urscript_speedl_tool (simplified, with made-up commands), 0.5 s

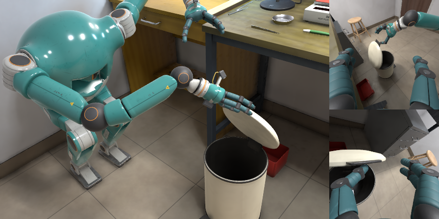R 201 603 791, 83 55 -9, 29 -56 -77, 72, tips 0 -45 146, 12 44 147, -12 44 147. L 105 449 1087, 16 44 -89, -98 14 -11, 126, tips 0 75 145, 12 -74 147, -12 -74 147. Camera 1204, -6 59 81, 100 10 0

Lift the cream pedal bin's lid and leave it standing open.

right: speedl(in_tool([0.171, -0.013, 0.078, -0.10, 0.38, 0.00]), a=5)
right: rq_move(111)
right: set_thumb([0.000, -0.002, 0.000])
right: set_index([0.000, 0.000, 0.000])
right: set_middle([0.000, 0.000, 0.000])
left: speedl(in_tool([0.000, 0.000, 0.000, 0.00, 0.00, 0.00]), a=5)
left: rq_move(0)
left: set_thumb([0.000, 0.000, 0.000])
left: set_index([0.000, 0.000, 0.000])
left: set_middle([0.000, 0.000, 0.000])
